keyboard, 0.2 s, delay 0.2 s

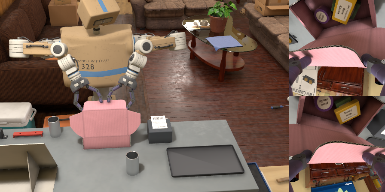R -256 917 1417, 47 83 -30, 83 -30 48, 83, tips 0 -49 146, 0 50 147. L -126 917 1428, -41 83 -38, 90 29 -34, 83, tips 0 49 146, 0 -51 147. Base. Camera 1142, 0 52 85, 100 0 0

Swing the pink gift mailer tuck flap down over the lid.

R> a17 f4 s4 k2 e3 j3 x1 L> d18 f3 s1 k1 q3 l3 x1 index 0 1 0
